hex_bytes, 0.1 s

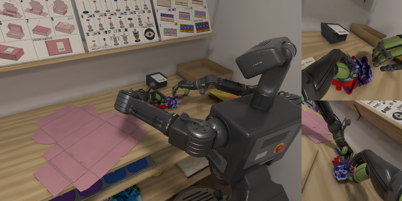R 176 630 965, -38 91 16, -84 -41 35, 26, tips 14 26 124, 21 67 125, 4 67 125, -13 68 122, -28 70 109. L 111 688 997, 82 57 2, 3 0 -100, 0, tips 16 -41 123, 24 -52 126, 6 -49 123, -9 -37 59, -21 -38 54. Base. Camera 1466, 1 57 82, 100 -2 0

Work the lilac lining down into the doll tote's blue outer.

80079B7F6800800800BAD800800800800800800800800800800800800800800800800800800800800800FF0800800800800800800800800800800800800800800800800800800
